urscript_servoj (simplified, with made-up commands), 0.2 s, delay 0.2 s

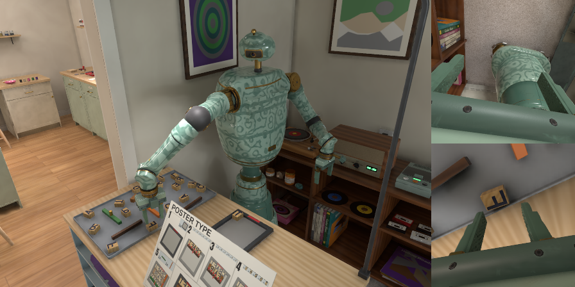R joints 111 51 124 89 59 51 -133, 108 -677 923, 0 1 -100, 17 99 1, 53. L joints 15 35 -41 113 74 -119 86, 330 207 839, 0 0 -100, 0 -100 0, 110. Torso joints 415. Base. Camera 1048 -1099 1711, -70 57 -42, 64 76 -4
right: servoj([1.9445, 0.8961, 2.1597, 1.5462, 1.0232, 0.8977, -2.3156])
right: rq_move(132)
left: servoj([0.2637, 0.6065, -0.7079, 1.9712, 1.2963, -2.0805, 1.5089])
left: rq_move(0)
set_torso([0.415])
set_base([0.000, 0.000, 0.0000])

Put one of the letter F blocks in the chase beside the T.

right: servoj([1.9746, 0.9515, 2.1446, 1.5197, 0.9946, 0.8845, -2.4541])
left: servoj([0.2639, 0.6063, -0.7085, 1.9714, 1.2963, -2.0817, 1.5102])
set_base([0.000, 0.000, -0.0002])
